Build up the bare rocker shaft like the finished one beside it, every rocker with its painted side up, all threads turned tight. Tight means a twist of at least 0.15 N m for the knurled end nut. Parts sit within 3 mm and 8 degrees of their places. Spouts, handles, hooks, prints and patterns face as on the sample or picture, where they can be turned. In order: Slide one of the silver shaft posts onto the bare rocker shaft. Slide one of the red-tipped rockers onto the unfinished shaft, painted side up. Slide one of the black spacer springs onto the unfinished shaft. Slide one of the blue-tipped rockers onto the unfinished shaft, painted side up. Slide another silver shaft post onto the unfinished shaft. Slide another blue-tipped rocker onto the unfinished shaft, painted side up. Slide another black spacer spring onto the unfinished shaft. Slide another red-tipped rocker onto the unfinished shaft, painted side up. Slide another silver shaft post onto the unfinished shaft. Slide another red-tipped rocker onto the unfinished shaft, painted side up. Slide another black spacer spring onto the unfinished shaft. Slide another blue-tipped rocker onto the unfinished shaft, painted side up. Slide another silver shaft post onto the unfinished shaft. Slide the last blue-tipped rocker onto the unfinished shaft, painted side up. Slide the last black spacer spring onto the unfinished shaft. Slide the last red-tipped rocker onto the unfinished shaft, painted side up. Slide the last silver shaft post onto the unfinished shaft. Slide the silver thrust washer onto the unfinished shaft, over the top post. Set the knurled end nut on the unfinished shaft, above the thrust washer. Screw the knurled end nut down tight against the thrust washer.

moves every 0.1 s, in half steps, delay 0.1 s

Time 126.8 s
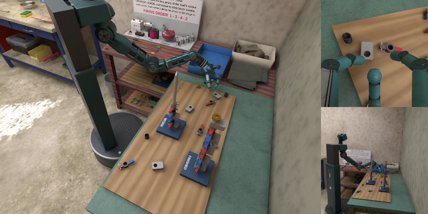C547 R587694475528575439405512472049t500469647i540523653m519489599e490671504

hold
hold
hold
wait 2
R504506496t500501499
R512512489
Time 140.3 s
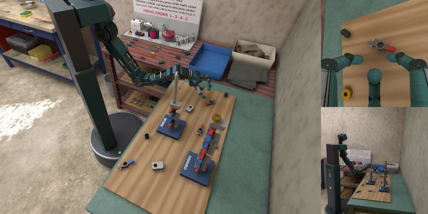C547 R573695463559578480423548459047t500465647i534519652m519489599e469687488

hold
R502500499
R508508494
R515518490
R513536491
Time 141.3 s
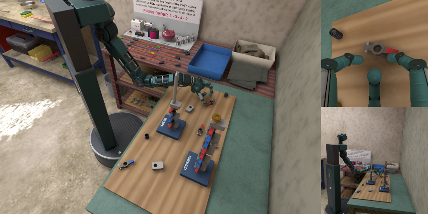C547 R577704458560578481423549460046t500465647i533519652m519489599e470686486

R539500476
R542498485
R538498494
R530498501
R517500503
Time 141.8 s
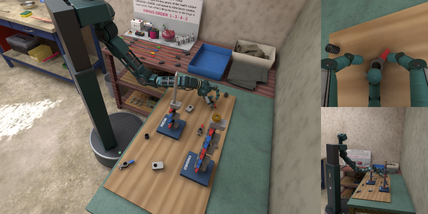C547 R587704452559578481423549460047t500465647i534519652m519489599e479678481

hold
hold
hold
R496490500496502502500t500501499
R491480500491504505500
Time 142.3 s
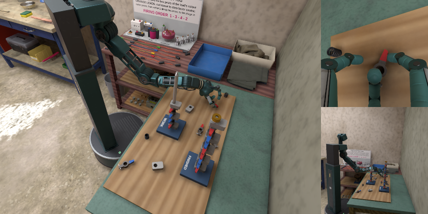C547 R589704452560578480423549460047t500465647i534519652m519489599e480677481

R489474501480506510500t500501499
R490474503471510514500t500501499
R491478505469510518500
R490486507469510518500
R493500508471512517500
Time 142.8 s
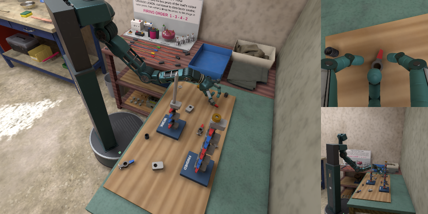C547 R586699452550578462416533457045t500467645i534519652m519489599e482676486

R495512507473512518500
R498524505479510515500
R499532503485506510500
R499532498
R498526496498500501500
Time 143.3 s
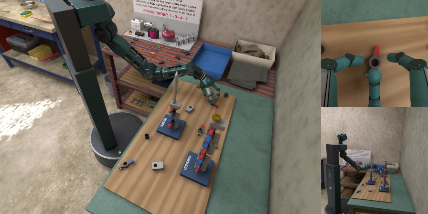C547 R585702453534574442409511460045t500467645i534519652m519489599e485675492

R496516497
hold
hold
hold
Rt500510498i496498501
hold
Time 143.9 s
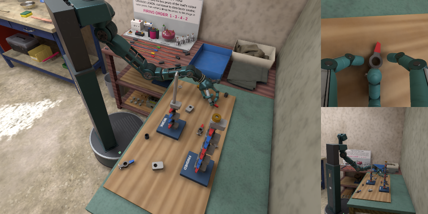C547 R584706453534573441409510460045t500467645i534519652m519489599e484676492

Ri496498502
Rt500503500i496498501
Ri496498501
Ri496498501
Ri496498501
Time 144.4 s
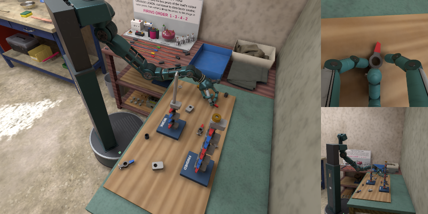C547 R584706453534573441409510460035t500477643i528516654m519489599e484676492

Ri495497500
Ri494497500
Ri494496499
Ri494496499
Rt500500501i493496499
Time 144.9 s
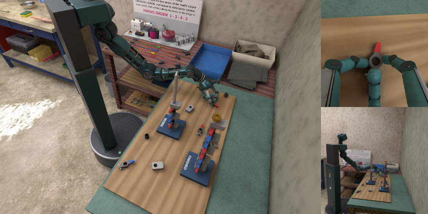C547 R584706453534573441409510460030t500477644i522513655m519489599e484676492

R500498500i494496499
R500486500500502500500t500501499i493496498
R499468498t500500498i493496498
R488440486500506500500t500500499
R473420473500510500500t500501498
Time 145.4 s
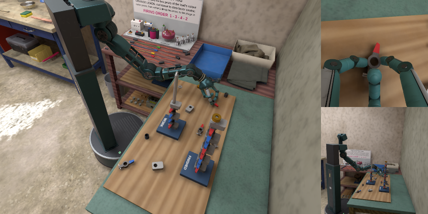C547 R584703453533573441409510461027t500476644i518510655m519489599e485675492

R462408461500512500500t500504498
R459406454500512500500t500506497
R459408449500512500500
R460408448500512500500
R460408448500512500500
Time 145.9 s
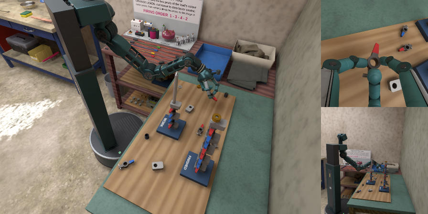C547 R574680442528574438405511470027t500476643i517510655m519489599e486672487

R460406448501514502500
R459408451501516502500
R457410450500518500500
R452412450500520500500
R451410451500520500500
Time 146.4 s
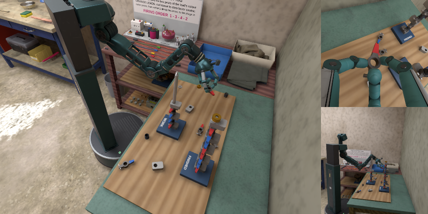C547 R563655429519574435402511483027t500476643i518510655m519489599e492662479

R451412451500524500500
R449414452500526500500
R444414452500528500500
R443416453500530500500
R440418452500532500500
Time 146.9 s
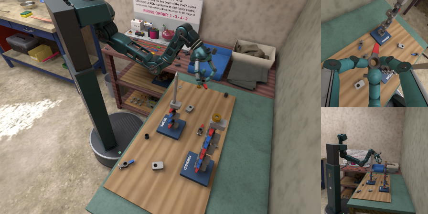C547 R548631415505574433401511505027t500477643i518510655m519489599e497647470

R439420455500532500500
R440422456500532500500
R444432461500530500500
R456448471498524501500
R472466480498516501500
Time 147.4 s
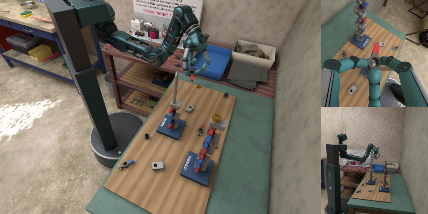C547 R532611403485575435407511534027t500477643i518510655m519489599e498629462

R487484491
R497496499500502500500
hold
R501498502
R496498502498500501500
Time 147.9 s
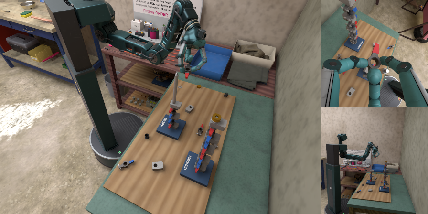C547 R528607401480575436409511541027t500477643i518510655m519489599e498624460

R486500507
R473502514498500501500
R462504517496500502500
R458506519496500500500
R467514514496500500500
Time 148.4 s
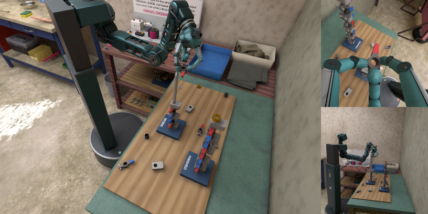C547 R522607403480573435409511541027t500477643i518510655m519489599e497628460

R481522507496502502500
R493530504
R499532503
R500542500500502500500
R500556500500506500500
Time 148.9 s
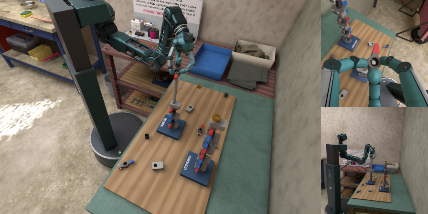C547 R518613405479571433410512541027t500477643i518510655m519489599e496637462

R503578501500514500500
R503598501500518500500t500501501
R504608500501520502500t500502501
R504606500500520500500t500504500
R502596499500518500500t500505498
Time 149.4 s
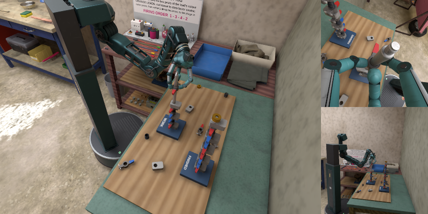C547 R518635405471572437415511552027t500476644i518510655m519489599e492654467

R502578499500514500500t500505497
R502550499500508500500
R500530500
R498514501
hold
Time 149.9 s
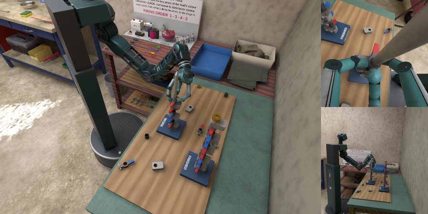C547 R518654405464572440421511561026t500478643i518511656m519489599e487664471

hold
Rt500490502i504502499
Rt500491501
Ri504502499
Ri504502499
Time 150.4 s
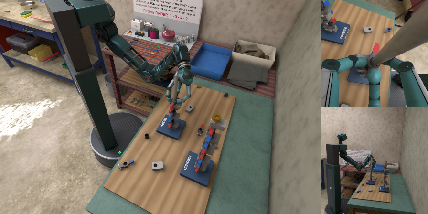C547 R518654405464572440421511561032t500471644i520512655m519489599e487665471

Rt500501500i504502499
Rt500502501i504502499
Ri504502499
Rt500502500i504502499
Rt500501500i505503499
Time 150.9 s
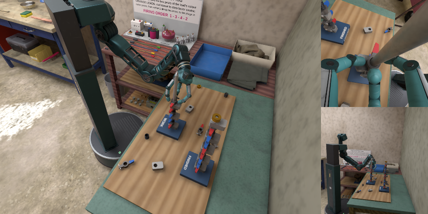C547 R518654405464572440421511561037t500470645i525515653m519489599e487665471

hold
hold
R499486503500498500500t500498502
R497472513500494500500
R490462539500488500500
